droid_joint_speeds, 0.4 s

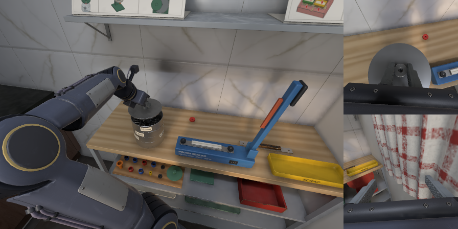R joints 69 -24 -23 124 64 84 60, 233 -432 1105, 96 9 -28, 9 -100 -1, 110. L joints 9 -22 -39 102 -7 48 145, 269 569 1070, 57 24 -79, 38 -92 0, 27. Torso joints 443. Base. Head 52 40. Camera 23 67 1467, 47 60 -64, 79 -62 0

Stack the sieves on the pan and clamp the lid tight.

[0.00, 0.00, 0.00, 0.00, 0.00, 0.00, 0.00, 0.00, -0.02, 0.03, -0.04, 0.02, 0.02, -0.05, -0.02, 1.00, 0.000, 0.000, 0.000, 0.000, 0.00, 0.00]
